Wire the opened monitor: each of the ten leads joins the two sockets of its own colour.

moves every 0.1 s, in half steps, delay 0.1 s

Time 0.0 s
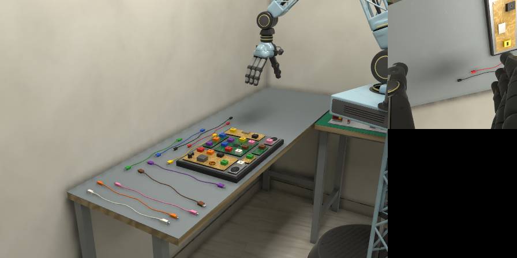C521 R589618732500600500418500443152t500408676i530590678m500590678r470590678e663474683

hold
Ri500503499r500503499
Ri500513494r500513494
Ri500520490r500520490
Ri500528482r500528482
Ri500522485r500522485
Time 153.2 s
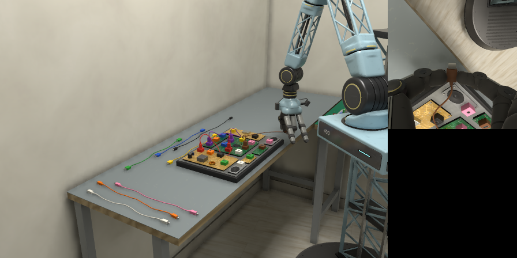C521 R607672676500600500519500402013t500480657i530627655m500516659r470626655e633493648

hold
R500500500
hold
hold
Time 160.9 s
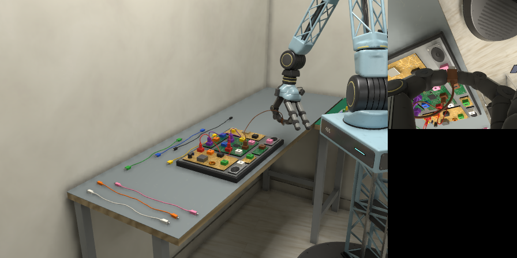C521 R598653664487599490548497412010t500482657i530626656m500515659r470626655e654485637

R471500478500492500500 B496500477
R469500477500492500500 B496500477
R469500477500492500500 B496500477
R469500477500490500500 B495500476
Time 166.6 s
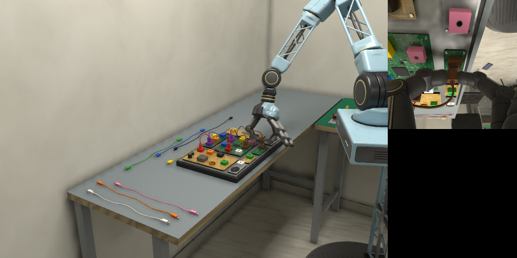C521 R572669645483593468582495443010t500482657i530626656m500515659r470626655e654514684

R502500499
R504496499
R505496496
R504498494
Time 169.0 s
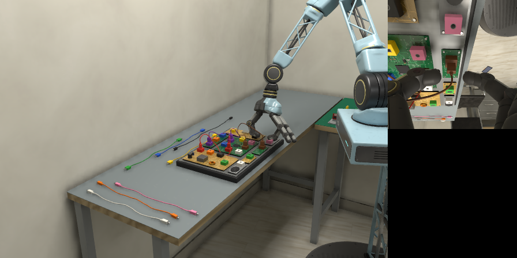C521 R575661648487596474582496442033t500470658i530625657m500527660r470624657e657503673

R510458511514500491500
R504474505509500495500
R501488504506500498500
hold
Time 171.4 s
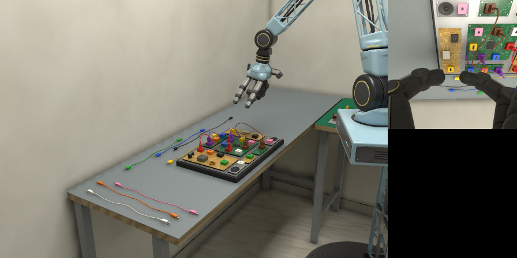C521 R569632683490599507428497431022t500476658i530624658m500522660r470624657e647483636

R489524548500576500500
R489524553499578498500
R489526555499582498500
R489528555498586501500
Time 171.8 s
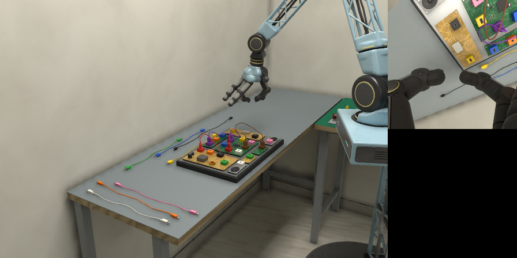C521 R567636692495599510403498474022t500476658i530624658m500522660r470624657e640486640

R489528555498588501500
R490528556498588501500e450532534
R488530557498588501500
R490530558498590501500
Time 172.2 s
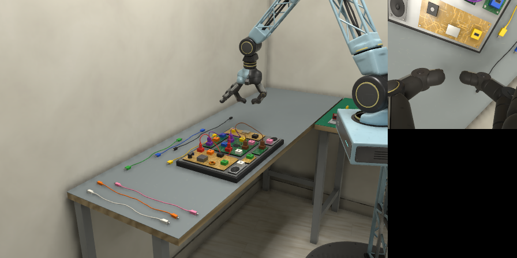C521 R565643705503600509411499545022t500476658i530624658m500522660r470624657e626494648

R488528557499590503500
R488528557501588502500
R490528556501588502500
R490528556499588504500
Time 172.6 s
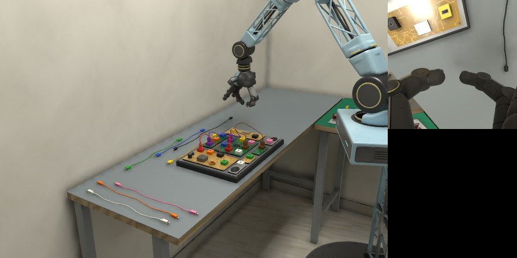C521 R563649718507600504458499591022t500476658i530624658m500522660r470624657e615502654

R490528556499588504500
R490528558501588504500e464542529
R487530555501588502500e465544527
R490528556501588504500e464544525
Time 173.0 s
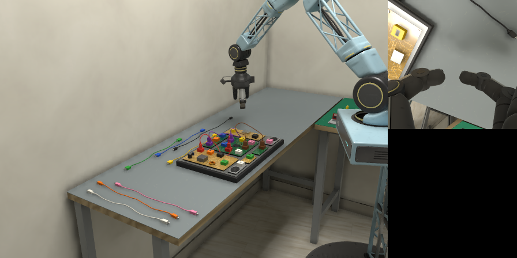C521 R560655730506600499523499597022t500476658i530624658m500522660r470624657e606512660

R490528556503588503500e463542521
R489528555503588503500
R489528555503590503500
R490528556503590503500
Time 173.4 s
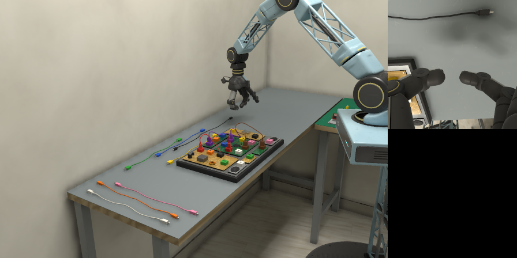C521 R558662741504600497578499563022t500476658i530624658m500522660r470624657e598521665

R487528555503588501500
R489530555503588501500
R489530555504588501500
R489528555504586501500
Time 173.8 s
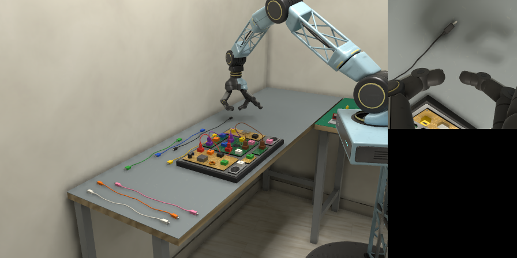C521 R555667752501600497600499510022t500476658i530624658m500522660r470624657e592530668

R489530553504584501500
R490532546503572501500
R491532535502556499500
R495526523502536499500
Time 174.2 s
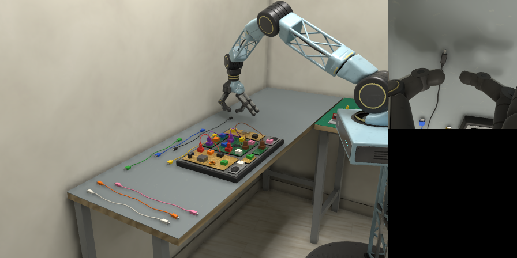C521 R553673763500600498587499451022t500476658i530624658m500522660r470624657e585543671

R498520511503518501500
R501510504503508501500
hold
R500500500
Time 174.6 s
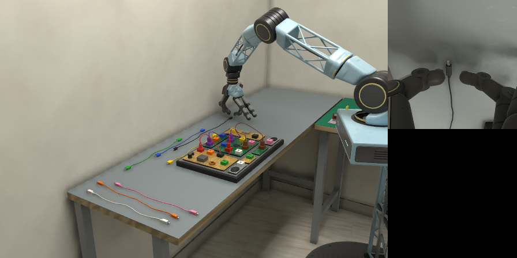C521 R552678766500600500577499436022t500476658i530624658m500522660r470624657e583548672

hold
hold
R497506499500496500500
R494514500500494500500
R494520500500492500500
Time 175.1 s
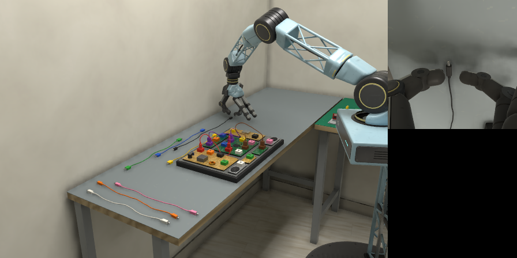C521 R552679766500600500578500437022t500476658i530624658m500522660r470624657e582549673

R494524500500492500500
R496520499
R496514499
hold
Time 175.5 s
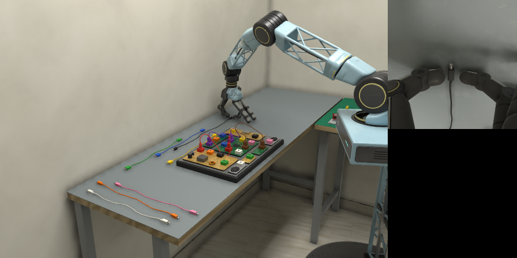C521 R550683766500600500580499441022t500476658i530624658m500522660r470624657e582552674

R500502500
hold
hold
R502502499
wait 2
R499502498t500503500m500498500
R499502496t500506500m500495500
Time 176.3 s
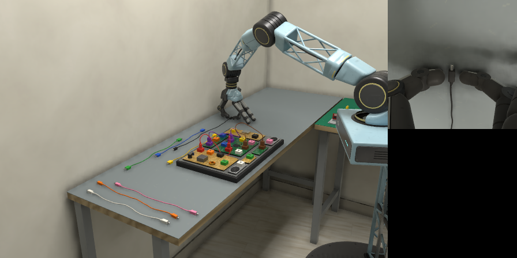C521 R550684766500600500580500441022t500476658i530624658m500522660r470624657e582552674

R496502495
Rm500495500
Rt500503500m500495500
Rt500503500m500495500
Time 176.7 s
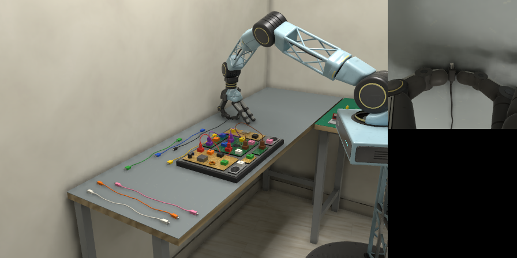C521 R550684766500600500580500440011t500481658i530624658m500516660r470624657e581552673

Rt500503500m500495500
Rt500501500m500500501
Rt500500499m500498499r500499501
Rt500502498i500496503m500495497r500496504
Ri500491507r500493506
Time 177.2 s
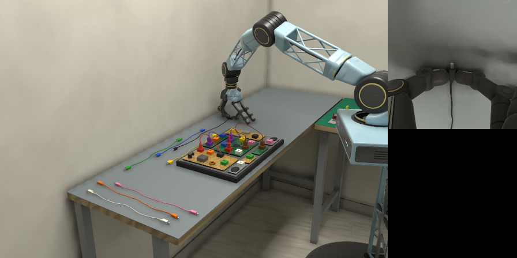C521 R550684766500600500580500441008t500482658i530624658m500514660r470624657e581552673

R500500500t500503499i500490508m500494498r500492506
Rt500503499i500491507m500495498r500492506
R498502501501498502500i500492506r500492506
Rt500504499i500492505m500495498r500492505
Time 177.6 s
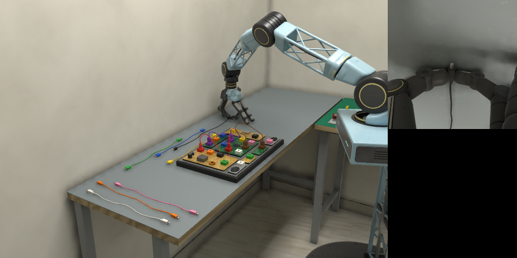C521 R550684766501600499580498440007t500482657i530616664m500512660r470617663e581552673

Rr500492505
Ri500503497r500504497
Ri500503498r500504497
Rm500494497r500504497
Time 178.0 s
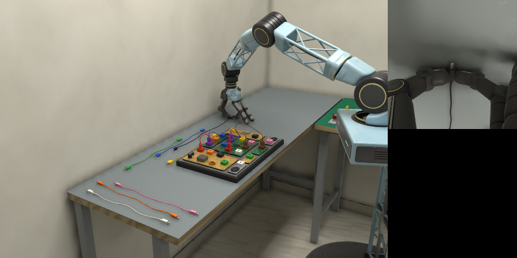C521 R550683766502600499581498441006t500483658i530615665m500513660r470616663e581553673

Ri500504497r500504497
Ri500504497r500504497
Ri500504497r500504497
Rr500504497
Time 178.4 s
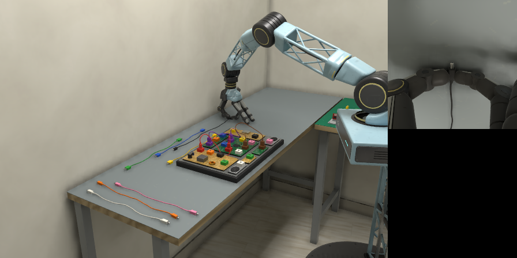C521 R550684766501600499581499441006t500483658i530619662m500513660r470620660e581553673

hold
Ri500498501r500503497
Ri500498501r500503498
hold
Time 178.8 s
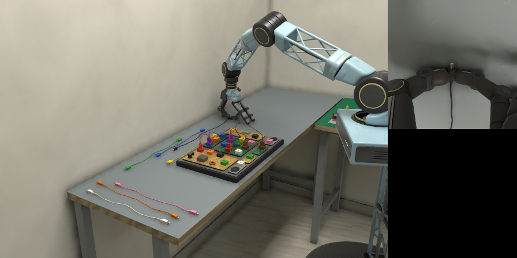C521 R550684766500600500581500441006t500483658i530620661m500513660r470624657e582552673

hold
R500494500i500492507
R499486498
R497472486500492500500
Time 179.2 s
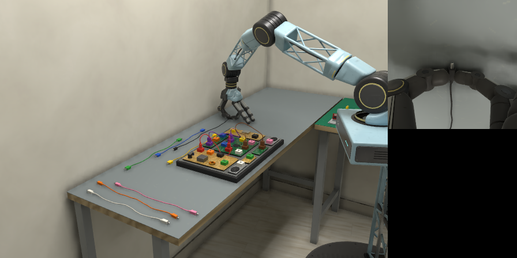C521 R550683766500600500581500441006t500483658i530618663m500513660r470626656e582552673

R495460468500484500500i500498502
R492452439500470500500i500505496
R488452415500458500500i500508494
R484462393500448500500
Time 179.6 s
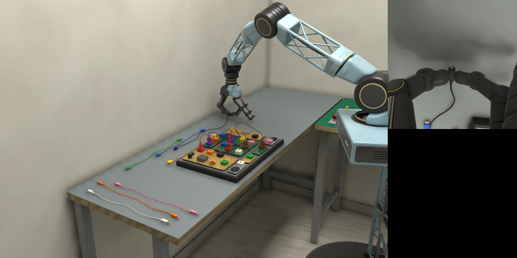C521 R549674754500600500591500459006t500483658i530616665m500513660r470626656e583538665

R482474379500442500500
R483486377500440500500
R483496383499442498500
R487506407499454498500
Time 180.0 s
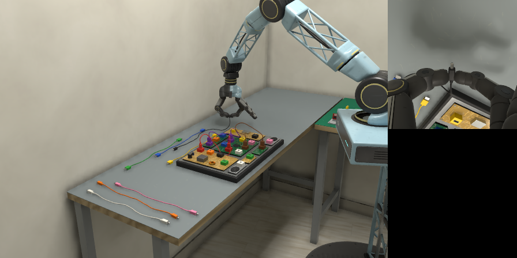C521 R546670732499600501600501496006t500483658i530620661m500513660r470626656e585526655

R491512431497468499500
R497514461498482501500
R498514482
hold
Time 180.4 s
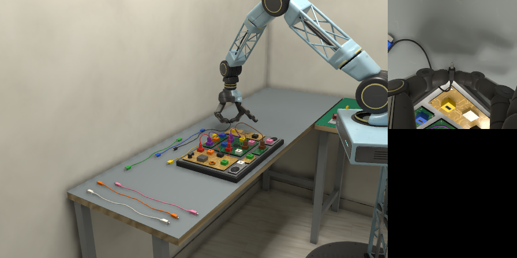C521 R544672719499600500599501517006t500483658i530621661m500513660r470626656e586520649

R500504500499500498500
hold
R500500500
hold
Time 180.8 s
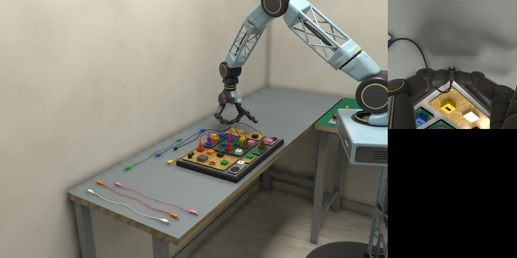C521 R544673719500600500599500517006t500483658i530621661m500513660r470626656e585521649

R500502500
R500506500
R500514500503500501500
R501518497506500500500
R501520497515500499500
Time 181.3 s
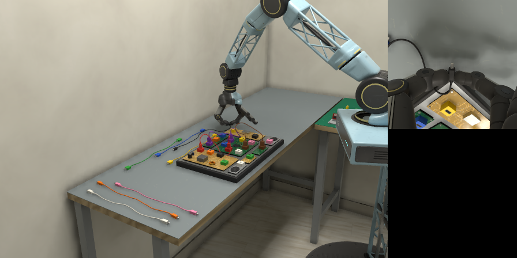C521 R544676719500600502599500517006t500483658i530621661m500513660r470626656e584522648

R499518498525502500500
R499518496534502499500
R501514496540502499500e454504421
R501514496539502497500e447514415
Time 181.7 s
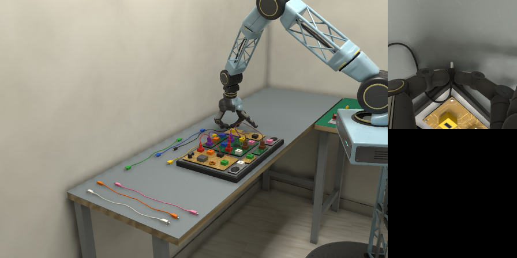C521 R544679719500598520599497516006t500483658i530621661m500513660r470626656e579522641

R501512496535502498500
R499510496527502499500
R499506496518502498500
hold
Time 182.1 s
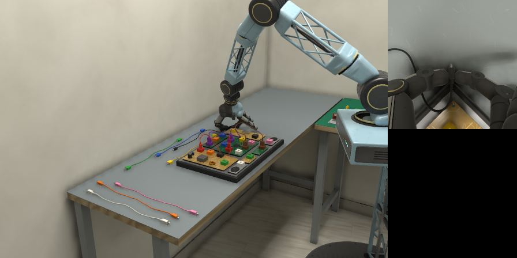C521 R545681719501591541599493513006t500483658i530621661m500512660r470626656e568527623

R499502498504500499500
hold
hold
Rt500508495i500502498m500488493r500497503
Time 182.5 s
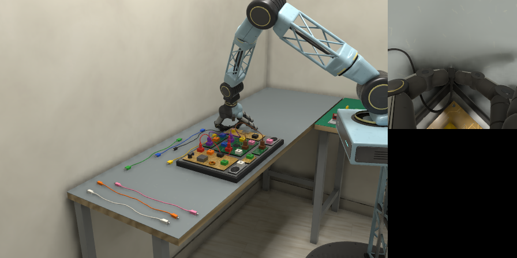C521 R545681719501590543599492513006t500483658i530621661m500513660r470626656e567527621

R500498500t500517490i500498501m500475484r500494506
R499494504498500501500t500523485i500493505m500467474r500492507
R498488511496498501500i500492506r500492507
R498480524484498501500i500492506m500467474r500492506e532480550
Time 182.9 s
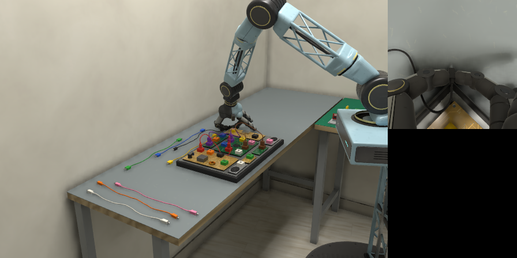C521 R544680720501591542599493514004t500484657i530616664m500512659r470618662e569526623

R496474531470498500500i500492505r500492506e546478577
R495472535460498501500i500492505r500493505e551486592
R495470535452498502500i500492505e543504595
R495472529454498503500i500492505e533514584
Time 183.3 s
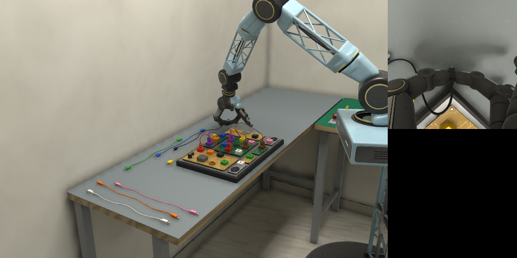C521 R543675725501598522599496516004t500485657i530608669m500512659r470608671e575524635

R497480522465498504500i500492505r500501499
R499490511480498503500i500492504
hold
hold
